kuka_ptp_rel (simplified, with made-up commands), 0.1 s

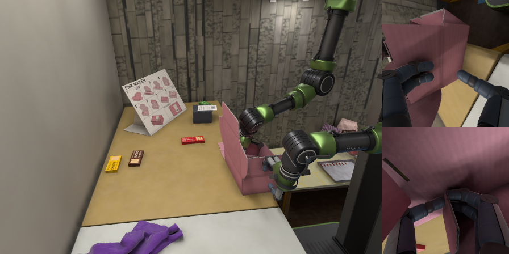R joints -18 4 76 -31 -92 -43, 503 -158 2, 27 6 -96, 36 92 16, 0, tips 0 -7 126, 12 8 128, -12 6 128. L joints -1 -4 94 12 -85 -89, 464 76 89, 5 -79 -62, 5 62 -79, 39, tips 0 29 129, 12 -28 131, -12 -27 131. Torso joints 755. Base. Camera 809 766 643, -11 -90 -43, -99 14 -4

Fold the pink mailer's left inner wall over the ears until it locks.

L: PTP_REL {A1 -0.05, A2 0.04, A3 -0.05, A4 -0.01, A5 0.02, A6 0.05}
L: GRIP(39.9)
